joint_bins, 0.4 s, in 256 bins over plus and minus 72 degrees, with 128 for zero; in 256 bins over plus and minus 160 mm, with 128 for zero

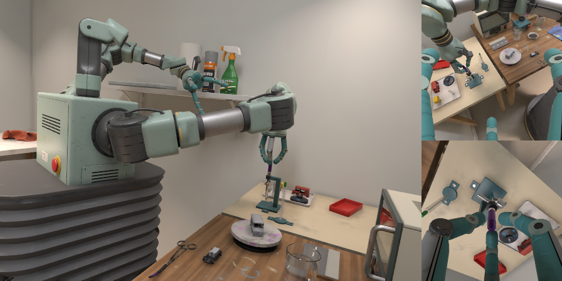R joints 107 34 -93 70 -123 125 149, 588 -264 180, 0 0 -100, 92 38 0, 22, tips 0 -19 147, 16 10 147, -16 10 147. L joints 145 25 -132 95 -147 -56 47, 452 -41 393, -5 -87 -49, -95 -11 29, 142, tips 0 82 147, 71 -41 147, -71 -41 147. Torso joints 246. Base. Camera -286 -778 370, 72 68 -14, 69 -71 9

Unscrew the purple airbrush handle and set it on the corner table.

128 128 128 128 128 128 128 13 128 135 128 122 124 128 134 124 128 128 128 128 128 128 128 128 255 128 128 128 128 128 128 128 128 128 128 128 128 128
